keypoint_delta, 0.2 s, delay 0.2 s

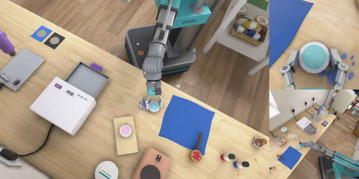R 167 810 274, 11 62 -78, -99 0 -14, 50. Camera 827, 8 91 40, 100 -9 0

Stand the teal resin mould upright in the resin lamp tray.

R500458500491499499510499502
